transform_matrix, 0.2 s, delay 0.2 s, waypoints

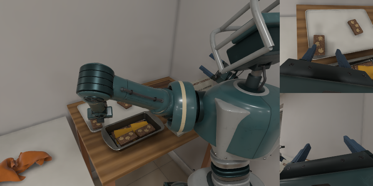R 417 4 321, 45 77 45, 75 -60 28, 110. L 249 548 76, 64 16 -75, 21 -98 -2, 64. Base. Camera -475 356 678, 85 0 -53, 1 -100 2
right matrix: -0.485 0.751 0.448 0.417 -0.218 -0.600 0.770 0.004 0.847 0.276 0.455 0.321; gripper: 0.110
left matrix: 0.737 0.212 0.642 0.249 0.145 -0.977 0.156 0.548 0.661 -0.022 -0.750 0.076; gripper: 0.064
base: 0.000 0.000 0.000

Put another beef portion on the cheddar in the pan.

right matrix: -0.480 0.759 0.440 0.417 -0.215 -0.588 0.780 0.005 0.851 0.280 0.445 0.321
left matrix: 0.701 0.388 0.598 0.252 0.274 -0.921 0.276 0.577 0.658 -0.029 -0.753 0.070
base: -0.001 0.000 0.000
